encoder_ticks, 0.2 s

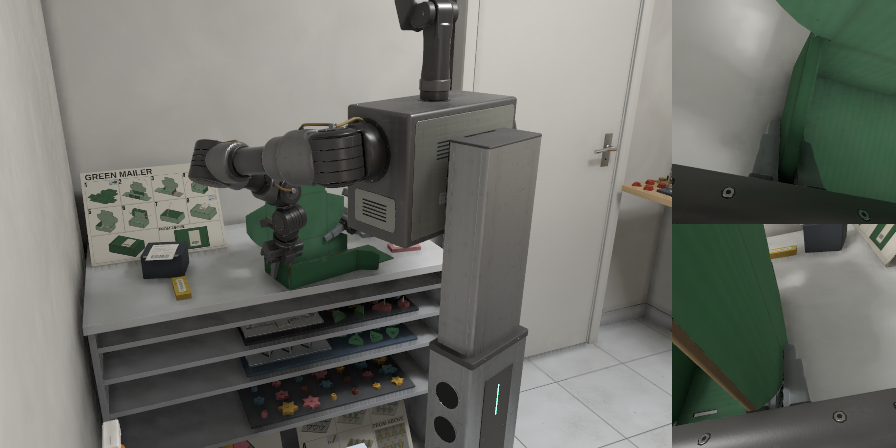R joints 72 38 -123 82 12 28 -116, 553 -119 67, 14 90 -40, 99 -15 2, 3. L joints 81 14 -118 103 -57 -38 -12, 514 104 24, 41 -5 -91, -12 -99 0, 10. Torso joints 836. Base. Camera -750 969 728, 71 -62 -34, -66 -75 -1
2868,2475,650,2983,2189,2365,732,3,2973,2209,706,3215,1397,1612,1912,10,836,0,0,2048

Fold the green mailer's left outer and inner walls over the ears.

2860,2466,649,2970,2182,2361,740,0,2966,2207,700,3206,1417,1599,1889,8,835,0,0,2048
